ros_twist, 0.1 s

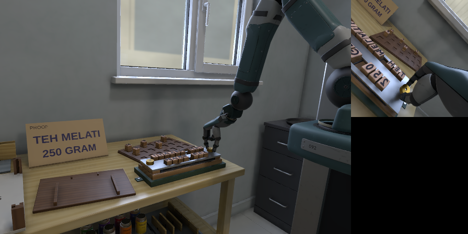R 93 -427 68, 0 1 -100, 4 -100 -1, 12, tips 15 28 125, 15 65 126, 7 44 70. Base. Camera 724 213 365, -56 -80 -20, -82 56 5

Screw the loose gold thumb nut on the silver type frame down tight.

twist: {linear: {x: 0.000, y: 0.000, z: 0.000}, angular: {x: 0.00, y: 0.00, z: 0.00}}
gripper: {position: 0.018}
thumb: {thumb_x: 0.000, thumb_y: -0.023, thumb_z: 0.009}
index: {index_x: 0.002, index_y: 0.026, index_z: 0.001}
middle: {middle_x: 0.000, middle_y: 0.000, middle_z: 0.000}
cmd_vel: {linear: {x: 0.000, y: 0.000}, angular: {z: 0.00}}
